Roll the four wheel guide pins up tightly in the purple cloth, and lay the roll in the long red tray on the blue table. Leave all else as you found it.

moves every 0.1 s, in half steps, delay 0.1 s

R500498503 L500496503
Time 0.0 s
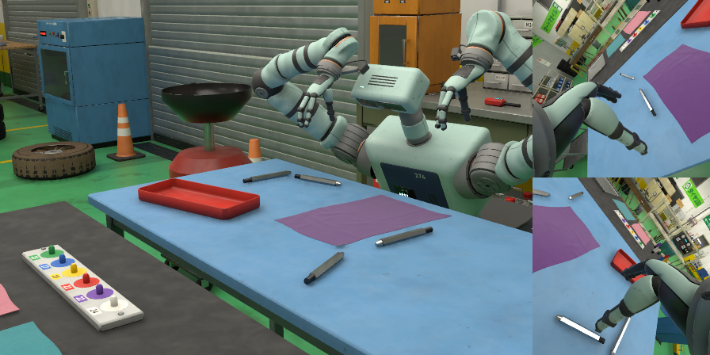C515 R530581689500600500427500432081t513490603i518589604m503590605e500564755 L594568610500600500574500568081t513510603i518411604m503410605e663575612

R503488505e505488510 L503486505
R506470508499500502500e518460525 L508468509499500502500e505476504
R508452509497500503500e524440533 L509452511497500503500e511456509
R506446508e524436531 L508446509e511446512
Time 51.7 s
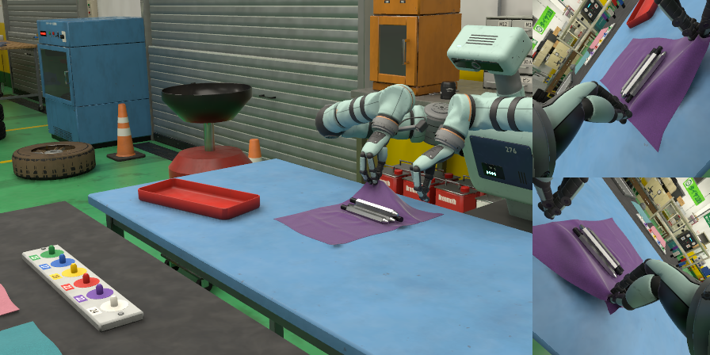C515 R560611656500600500425500434000t512529605i518539604m503539605e543589734 L582611622500600500591500542000t512458604i518462604m503462605e657564578

hold
hold
Lt501496498i500505499m500500499
Lt501497498i500505499
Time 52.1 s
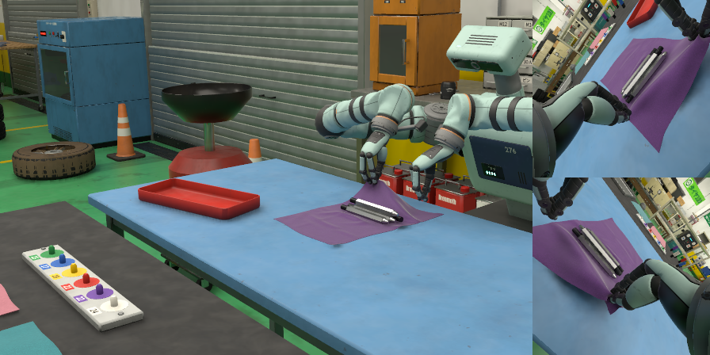C515 R560611656500600500425500434000t512529605i518539604m503539605e543589734 L582611622500600500591500542000t511461604i518457606m503459605e657564578

L500500503t501502500i500502500m500499501
Lt500504500i500499500m500498501
Lt500502500
Li501500500m499499501
Lt500500499
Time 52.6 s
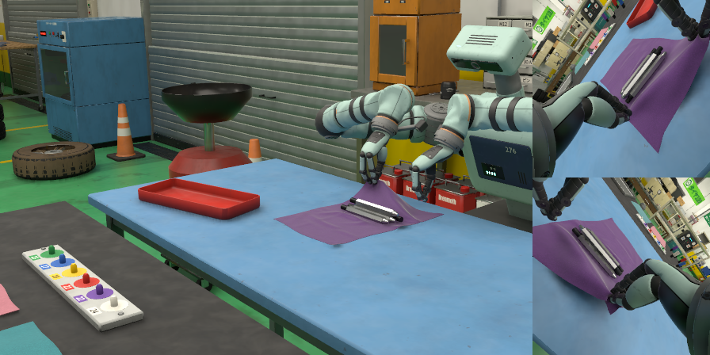C515 R560611656500600500425500434000t512529605i518539604m503539605e543589734 L582612622500600500591500542000t511462603i519459605m503459605e656564578

hold
Lm500499500
Lt500499500
R503500503 L502498504t500499500m500499500
R509514505 L510502516t500506501i501495502m499494501
R514528509 L516506527t500518502i501484503m499483502
R517534511 L512504520t500525501i500477501m499478501
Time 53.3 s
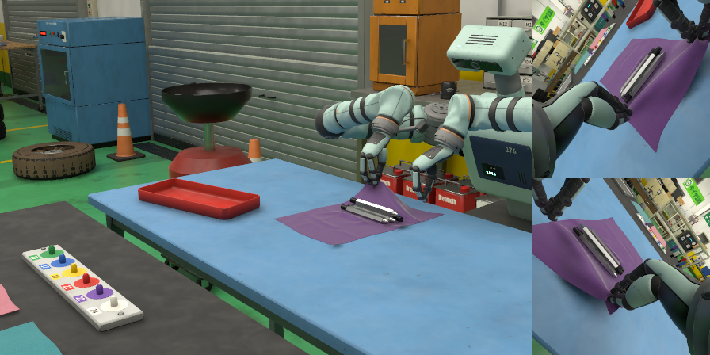C515 R560613656500600500424500434000t512529605i518539604m503539605e543590734 L583612623500600500591500542000t511462603i520458606m502457606e656564579

R515530510 Lt500520500i500480500m500486499
R510518506 Li499488499m501491499
Lt501504500i499495499
Li498499499m501497500
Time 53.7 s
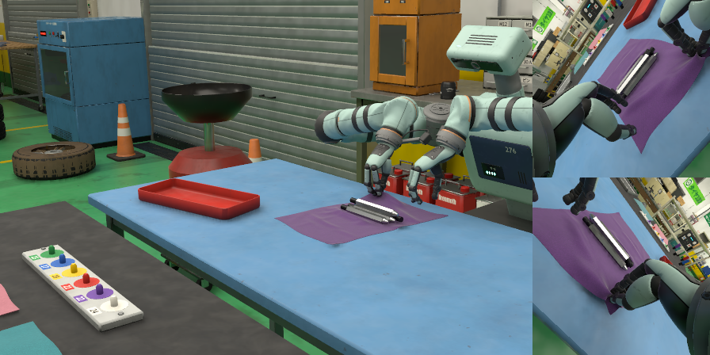C515 R563620658500600500424500434000t512529605i518539604m503539605e543593736 L584613626500600500591500542037t511486604i520435607m502438606e655563579

hold
hold
Lt501499500i499501499m501501499
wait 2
L503516503
L503534503
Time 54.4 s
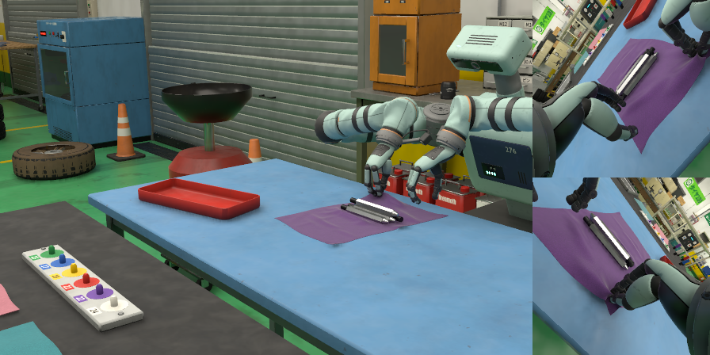C515 R563620658500600500425500434000t512529605i518539604m503539605e543593736 L584613625500600500591500542038t512486604i518436605m503436605e655564579

L503538503
L504534501
L503518500
L502504501
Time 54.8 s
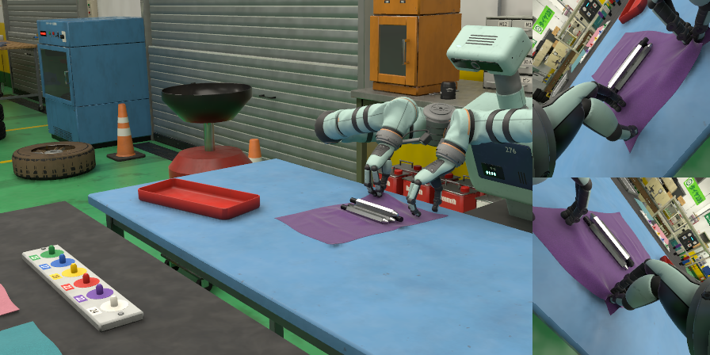C515 R563620658500600500425500434000t512529605i518539604m503539605e543593736 L584621626500600500591500542038t512486604i517436605m503436605e653567578

Lt500500501m500499501
Li500500501
Lt501498501i500502501m500502501
L500504500499500502500t500495500i500505500m500505500
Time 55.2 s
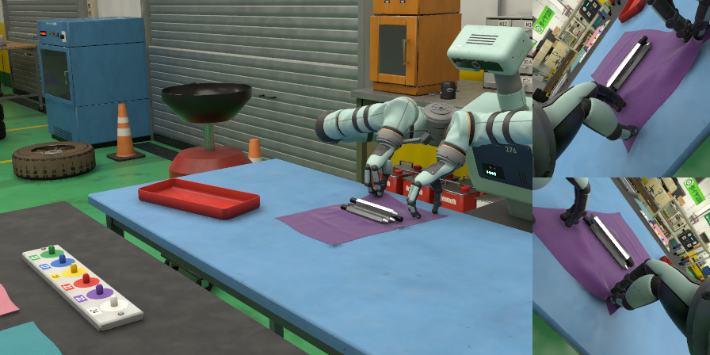C515 R563620658500600500425500434000t512529605i518539604m503539605e543594736 L584621626500600500591500542037t512486605i517436606m503436605e653568578

L500506500497500503500i500506500m500505500
L500506500497500503500i500506500m500505500
L498506499497500503500t501495500i500506500m500505500
L497506497497500503500t501495500i500506500m500505500
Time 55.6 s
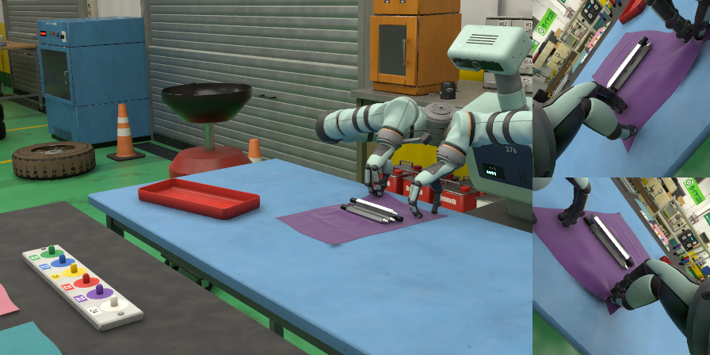C515 R563620658500600500425500434000t512529605i518539604m503539605e543594736 L584621626498600499591502542030t512485604i517442606m503442605e653568578

L497508497i500506500m500505500
Lt501494500i500506500m500505500
L497508497i500506500m500505500
Lt501493500i500506500m500505500
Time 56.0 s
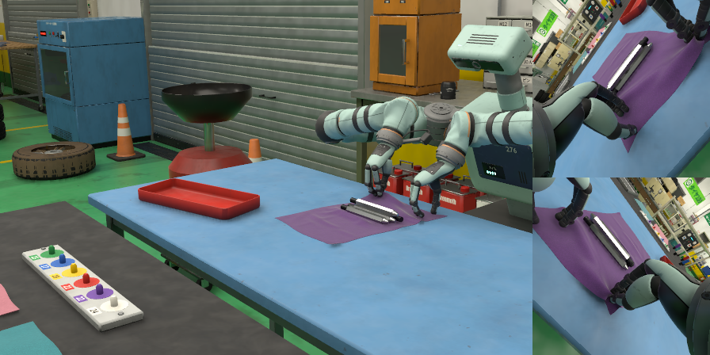C515 R563620658500600500425500434000t512529605i518539604m503539605e543594735 L584621626498600499591502542023t512485605i517449606m504448605e653568578

L497508497t501492500i500507500m500505500
Li500507500m500505500
L497508497t501491500i500508498m500506500
Lt501491499m500506499
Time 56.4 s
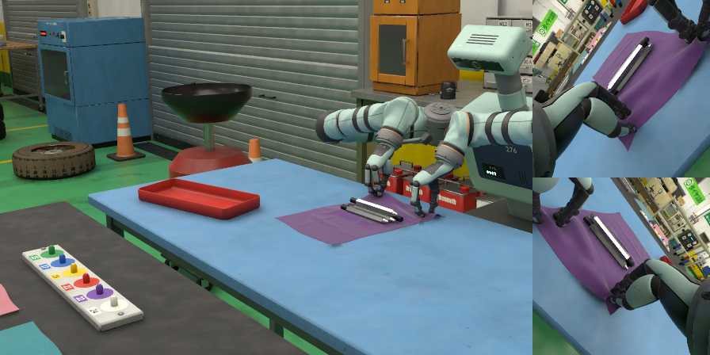C515 R563620658500600500425500434000t512529605i518539604m503539605e543594735 L583621625498600499591502542013t512482605i517457606m504454606e653568578

L498508499t501491500m500506500
L498508499t501491500m500505500
L498508499t501492500
Lt501490499
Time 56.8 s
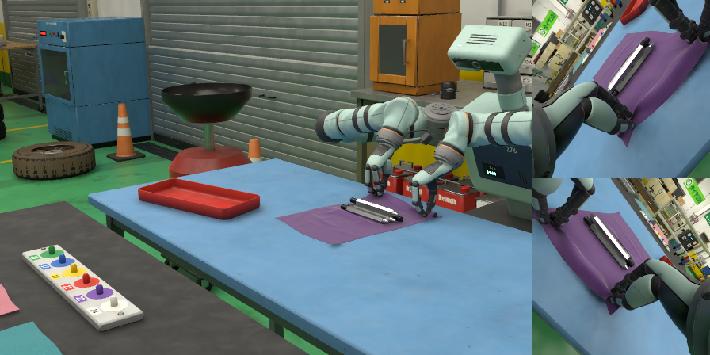C515 R563620658500600500425500434000t512529605i518539604m503539605e543594735 L582621625498600498591503542002t511475606i517461604m503461606e652568578

Lt501489499
Lt501490499
Li500499500
Lt503480493i499509496m501506497
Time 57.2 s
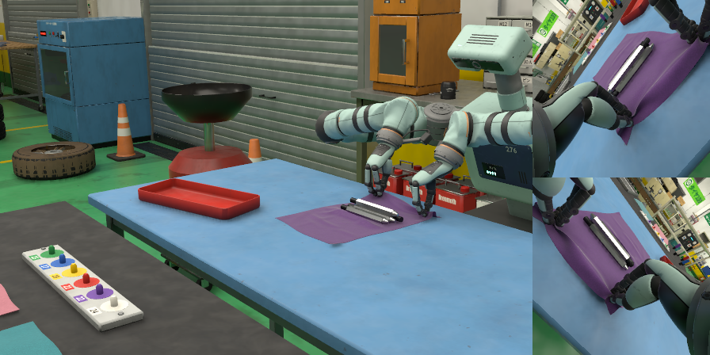C515 R563620658500600500425500434000t512529605i518539604m503539605e543594735 L582621625498600498591503542000t511471606i518460605m503461606e652568578

Lt505468485i498517491m501510494
Lt506461477i496523486m501513491
R500494500 L500504497
R494480495 L499484492501500498500
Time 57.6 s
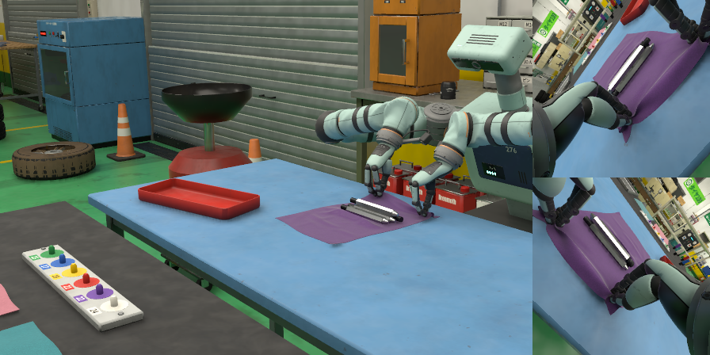C515 R563620658500600500425500434000t512529605i518539604m503539605e543594735 L582621625498600498591503542000t511469605i518461604m504462605e652568578

R489466491 L500464487
R488460492 L500450487501500498500
R490462494e502494491 L502450491503500497500
R494478498 L502470494
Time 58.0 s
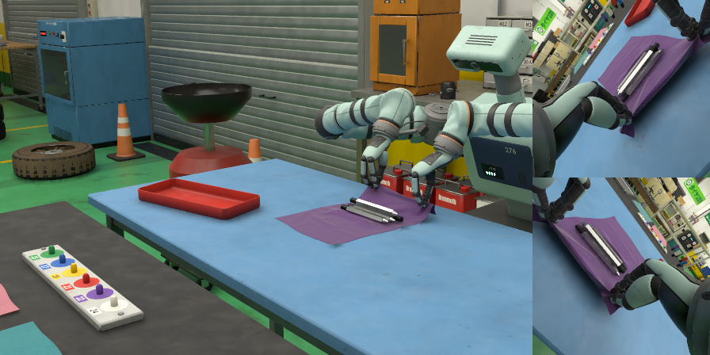C515 R560613656500600500424500434000t512530605i518539604m503539605e543590735 L582614622499600500591501542000t511468605i518461604m504462605e655566578

L503490497
R499498502 L501498498
hold
R502498501
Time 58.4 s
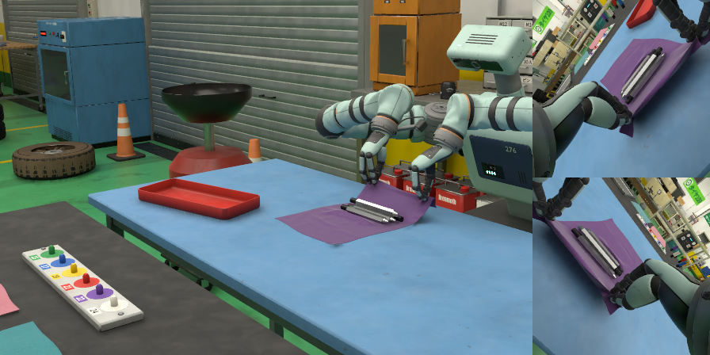C515 R559611656500600500424500434000t512530605i518539604m503539605e543589734 L582611622500600501591500542000t511467605i518461604m504462605e656564578

hold
hold
hold
hold
hold
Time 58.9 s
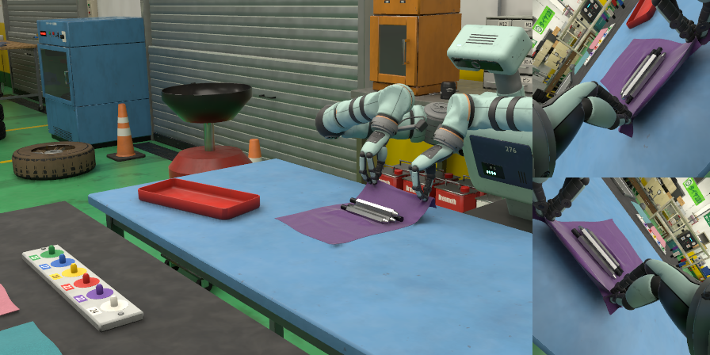C515 R560611655500600500424500434000t512530605i518539605m503539605e543589734 L582612622500600501591500542000t511467605i518462604m504462605e656564578

hold
hold
hold
hold
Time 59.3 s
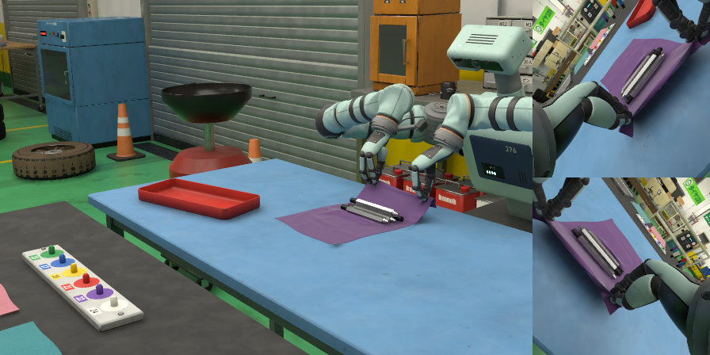C515 R560611656500600500424500434000t512530605i518539605m503539605e543589734 L582611622500600501591500542000t510467605i518462604m504462605e656564578

hold
hold
hold
hold
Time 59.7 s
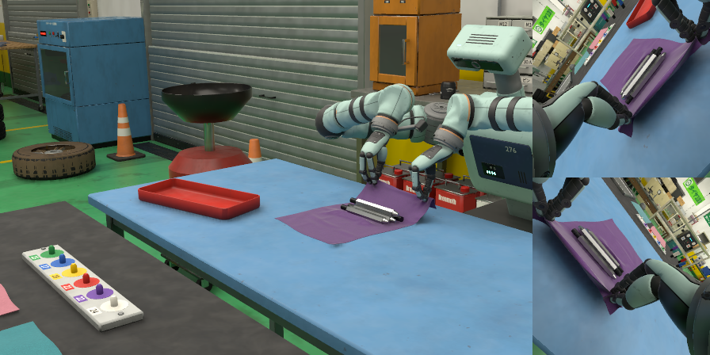C515 R560611655500600500424500434000t512530605i518539605m503539605e543589734 L582612622500600501591500542000t510466604i518462604m504461605e656564578

hold
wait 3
Re501484508
Re502458520
Re504450519
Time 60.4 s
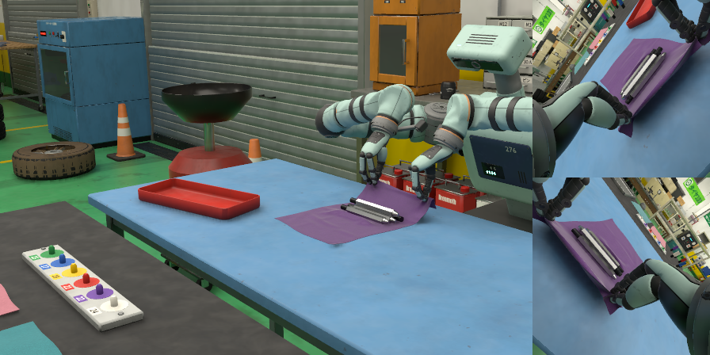C515 R560611655500600500424500434000t512530605i518539605m503539605e543587735 L582612622500600501591500542000t510466604i518462604m504461605e656564578

Re507454516
hold
hold
hold
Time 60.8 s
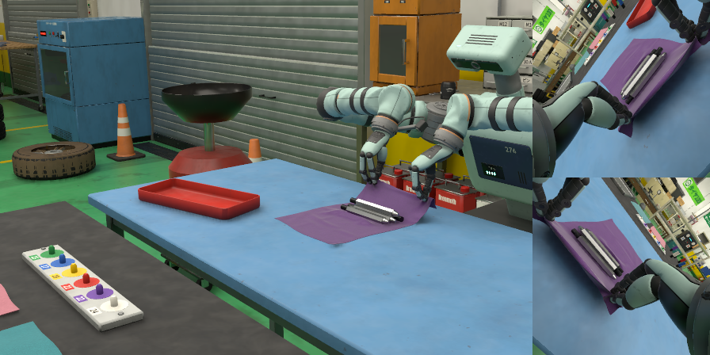C515 R560611655500600500424500434000t512530605i518539605m503539605e545577738 L582611622500600501591500542000t510466604i518462604m504461605e656564578

hold
hold
R478488489505500491500 L479486485505500491500
R452480473513500482500 L453478468510500482500
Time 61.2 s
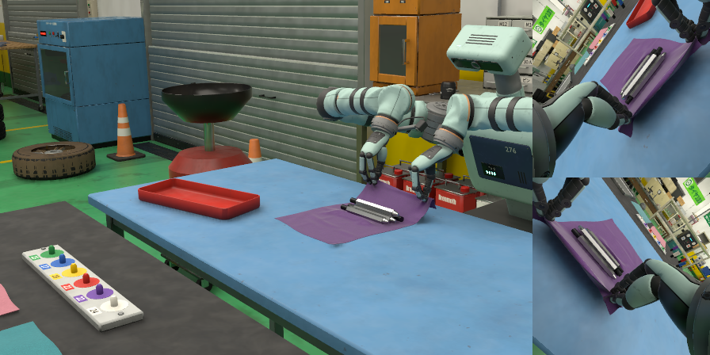C515 R560611655500600500424500434000t512530605i518539605m503539605e544578738 L582612622500600501591500542000t510466604i518462604m504461605e656564578

R437488463515500476500 L440488457513500475500
R433500459516500474500 L437502454516500474500
R445514466514500480500 L447514463514500480500
R461522478508500488500t505535481 L464520475508500488500t507466480i496521487
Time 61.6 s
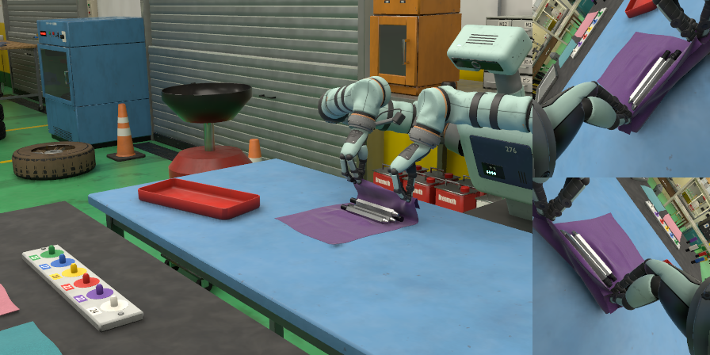C515 R546610647519597512427523436000t512530605i518539605m503539605e545579728 L568610613519597513588477541000t510466604i518462604m503459606e646567582

R481514492502500494500t504526488i498486492m501495496 L485516487502500494500t506475487i498512493m501508494
Rt501507497i499504499m500509499 L494502495t504495497i500494500m500493499
Rt501492500i500516501m500520502 Lt503510500i500483502m500485499
R499500502t502489500i500518501m500516500 Lt503514501i500481501
